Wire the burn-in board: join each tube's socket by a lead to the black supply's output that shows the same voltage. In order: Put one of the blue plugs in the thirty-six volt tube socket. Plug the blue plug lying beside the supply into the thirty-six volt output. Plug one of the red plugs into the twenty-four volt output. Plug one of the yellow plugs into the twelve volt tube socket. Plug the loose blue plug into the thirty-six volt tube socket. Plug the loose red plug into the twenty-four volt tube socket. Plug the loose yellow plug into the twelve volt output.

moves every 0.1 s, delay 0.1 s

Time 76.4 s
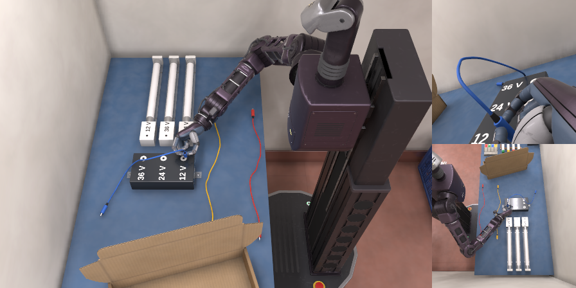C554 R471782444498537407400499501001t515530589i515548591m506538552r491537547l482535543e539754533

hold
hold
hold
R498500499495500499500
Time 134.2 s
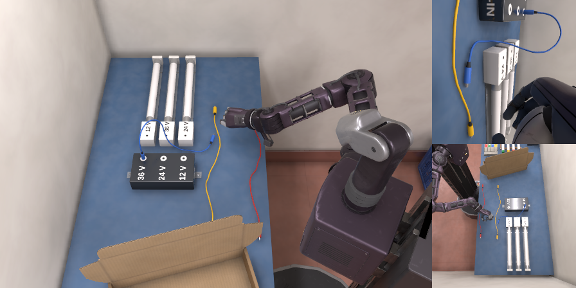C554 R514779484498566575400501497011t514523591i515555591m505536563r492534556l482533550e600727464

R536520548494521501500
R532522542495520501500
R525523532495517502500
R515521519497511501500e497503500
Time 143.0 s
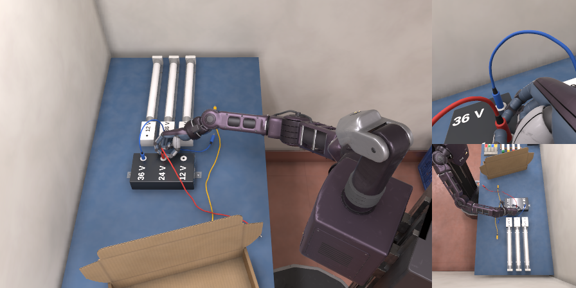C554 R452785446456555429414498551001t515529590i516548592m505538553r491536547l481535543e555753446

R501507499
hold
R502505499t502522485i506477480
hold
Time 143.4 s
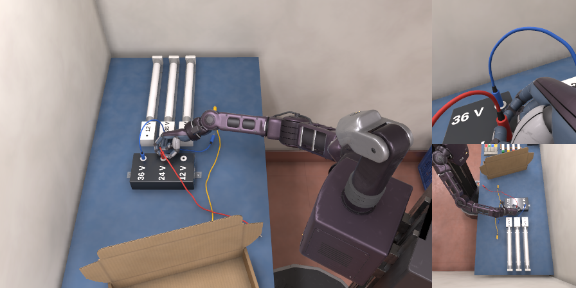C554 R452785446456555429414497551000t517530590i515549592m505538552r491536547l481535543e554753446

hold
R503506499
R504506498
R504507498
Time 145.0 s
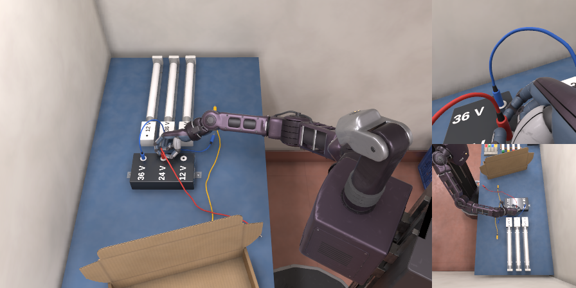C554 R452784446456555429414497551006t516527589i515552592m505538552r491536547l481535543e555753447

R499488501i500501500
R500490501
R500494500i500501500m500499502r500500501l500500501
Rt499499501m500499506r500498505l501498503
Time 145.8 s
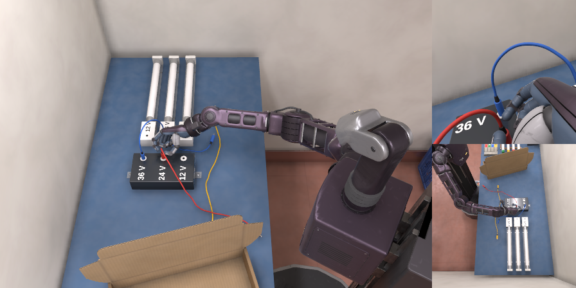C554 R452781447456555429414497551007t515525590i515554592m505536560r492534552l482533548e555751448

Rr500500503
Ri500494499
Rt500503500i501494500
Ri501495500
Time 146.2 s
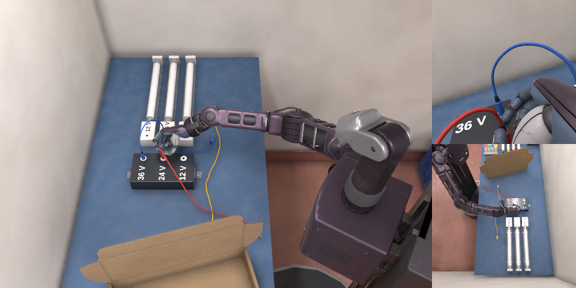C554 R452781446456555429414497551000t514529591i515547592m505536562r492534555l482533550e555751448

Rt500503500i501495500
Rt500502498i500496498l500500499
Rt501507496i501493495m500500498r500500498l500500498
Rt501510494i502490493m500500497
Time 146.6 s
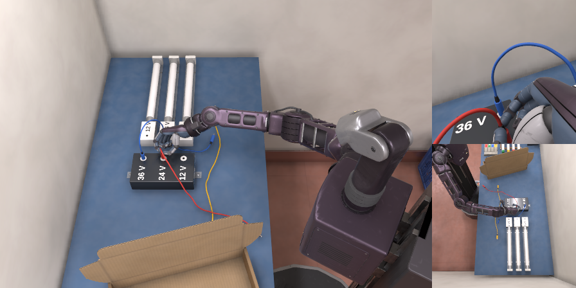C554 R452781447456555429414497551000t515529591i516545592m505536562r492534555l482533550e555751448

Rt501509495i502492495r500500497l501500498
R500501499m500500497l501500498
R500503499r500500498
R500506499i501492495m500500497r500500498l500500498
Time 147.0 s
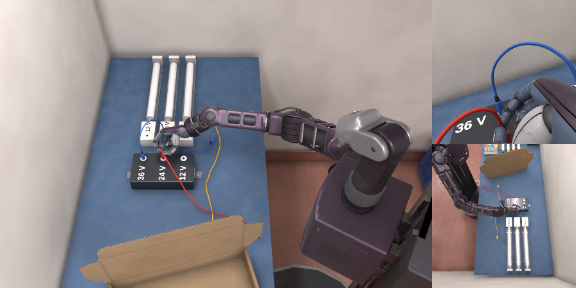C554 R452781446456555429414497551000t515530590i517545592m505536558r492533552l483533547e555751448

R500508499t501510495i501491494r500500498
R501509499t500511495i501490494m500500497r500500498l500500498
Rr500500498
R501509500r500501498l500501498
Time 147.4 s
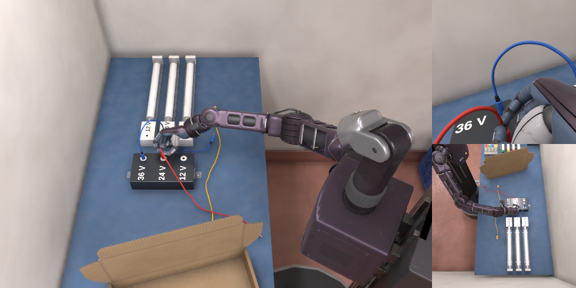C554 R452781446455555429414496551000t517531590i517545591m505536554r492533549l482533545e555752447

Rm500501499
hold
R501508499
R501509499m500501499r500501499l500501499
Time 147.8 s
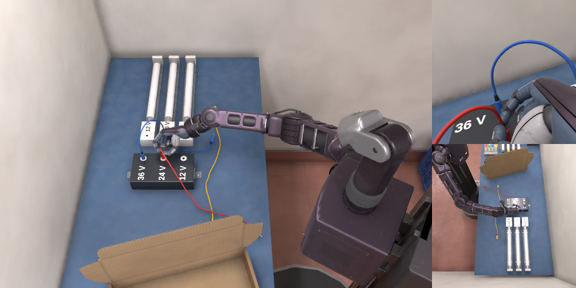C554 R452781446455555429414496551000t517531590i517545591m505537553r492534548l482534544e554752447

R501510499
R501511499
R501513499
Rr499501500
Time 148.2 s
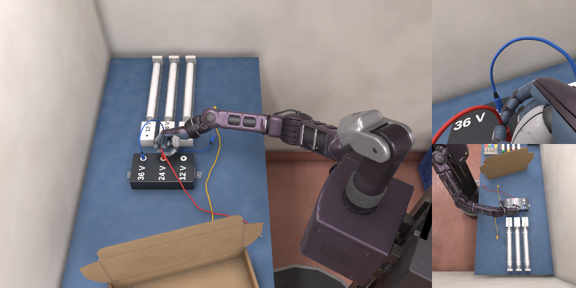C554 R452782446455555429414496551000t517531590i517544591m505538553r492535547l482535543e554752447

hold
hold
R500504499500500500500t499509496i500491495m500500501
R500500499t498502499i499498498m500499504r500499502l501499502
R500499499t498494501i498508500m500499507r500498506l501499505
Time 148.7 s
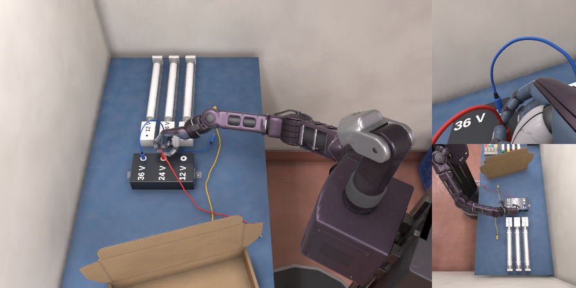C554 R452782446455554429414496551000t516531590i517545591m505538554r491535548l482534543e555752447

R501499500t498495501m500501506r500499505l500499504
R502497503t498493501i498511500m500500505
R505493507501500500500i499506500m500499503r500500502l500500501
R509485513504500498500i499502500m500499502l500500501
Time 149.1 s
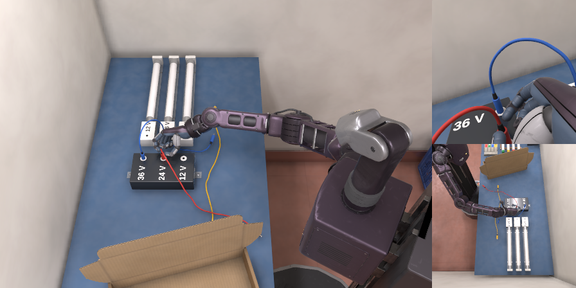C554 R452781448455555429414496551010t514524591i515556591m505537561r491534553l482533547e556752448

R513478519508499495500t500499500r500500502l500500501
R516469523515498491500l500500501
R517462525520497488500t500501500l501500501
R519458526524497486500r500500501l501500501
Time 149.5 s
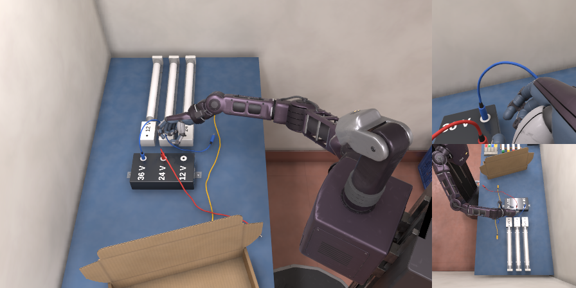C554 R458771457463570439413497549011t514523591i514555591m505537562r491534555l482533549e560741457

R520459526525497486500
R523468529526497486500l500500501e507463517
R525477533526496486500e508468513
R528487538526496487500
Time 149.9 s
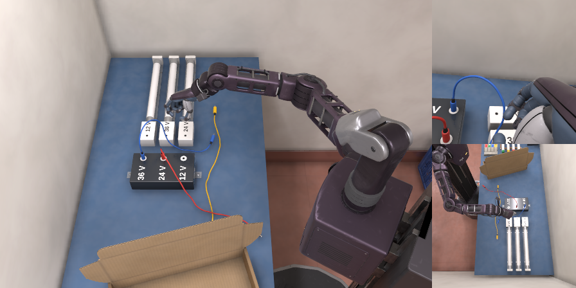C554 R468759470481592467410497544010t514524591i514555591m505537562r491534555l482533550e563727464

R530494539526496487500
R531499540527497487500
R530501539527497488500
R528507536526496489500
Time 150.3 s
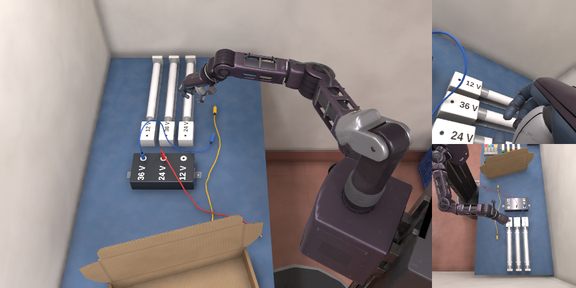C554 R480759487498600501408498540010t514524591i514555591m505537562r491534555l482533550e568721466

R525515533527496489500
R521529526527496489500
R517540521527497489500
R515549517528496489500
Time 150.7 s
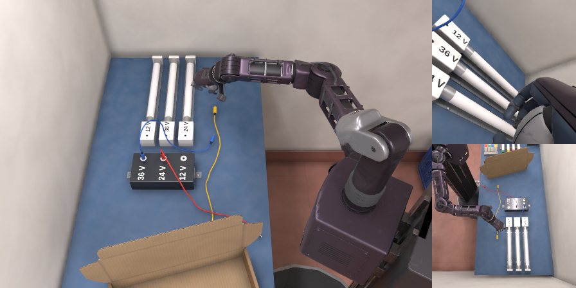C554 R489768499512593536406499534010t514524591i514555591m505537562r491534555l482533550e572724466

R514550516528496490500e500521494
R512548513525496492500e497522493
R510544510521497493500
R506534505514498495500
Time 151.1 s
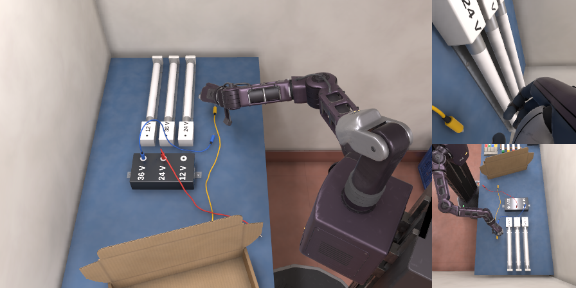C554 R494787506520574565404500530010t514524591i514555591m505537562r491534555l482533550e571732463

R503522501508499498500
R501510500
R500503499501500500500
hold
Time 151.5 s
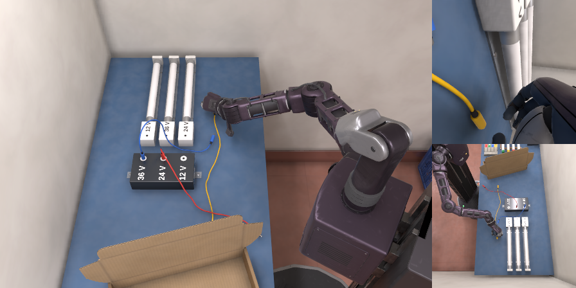C554 R495793507521568570404500529010t514524591i514555591m505537562r491534555l482533550e570736462

R500499499
hold
R501502499
R501508498
R500514498
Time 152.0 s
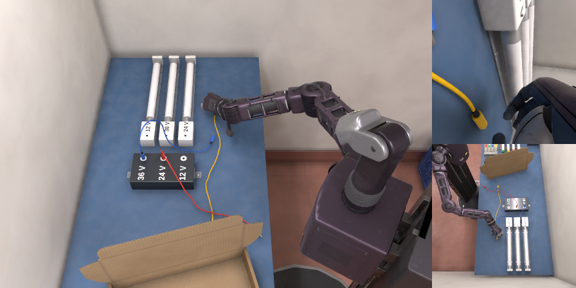C554 R495794507521569570404500529010t514524591i514555591m505537562r491534555l482533550e570737461

R499517498
R499516498501501500500
R500512498
R500506498500500500500
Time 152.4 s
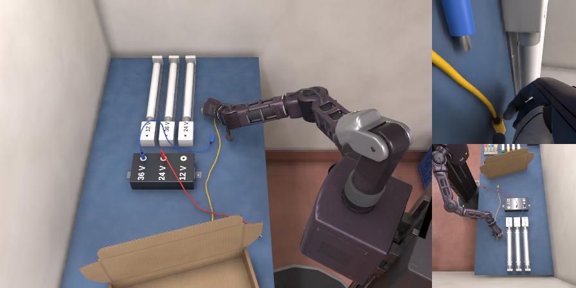C554 R495800507522568570404500530010t514524591i514555591m505537562r491534555l482533550e568740459

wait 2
Rt501499500
hold
R500500499
R500501499
R500502499
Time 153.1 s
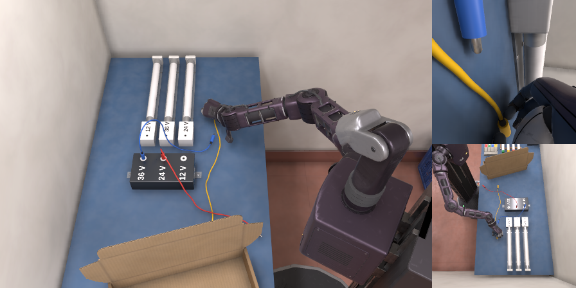C554 R495801507521568570404500529010t514524590i514555591m505537562r491534555l482533550e568741459

hold
Rt501499501i500500501
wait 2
Rt501504500i501495500
hold
Rt501505500
